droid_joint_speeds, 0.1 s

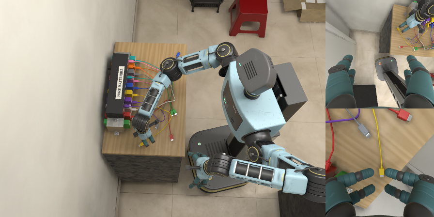R joints 64 16 -75 73 65 -90 -55, 515 -53 869, -2 0 -100, -33 94 1, 18, tips 19 -18 109, 19 16 108, -19 17 108, -19 -17 108. L joints 24 140 0 140 -35 53 -71, 345 229 1153, 29 -21 -93, -21 -97 15, 112, tips 19 66 131, 19 -66 131, -19 -66 131, -19 66 131. Torso joints 729. Base. Camera 522 477 2435, -8 -39 -92, -97 22 -1

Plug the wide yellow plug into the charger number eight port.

[0.00, -0.12, 0.02, -0.30, 0.03, 0.12, -0.24, 0.84, 0.000, 0.000, 0.000, 0.000, 0.000, 0.000, 0.000, 0.000, 0.000, 0.000, 0.000, 0.000, 0.00, 0.00, 0.00, 0.00, 0.00, 0.00, 0.00, 0.00, 0.000, 0.000, 0.000, 0.000, 0.000, 0.000, 0.000, 0.000, 0.000, 0.000, 0.000, 0.000, 0.000, 0.000, 0.000, 0.00]
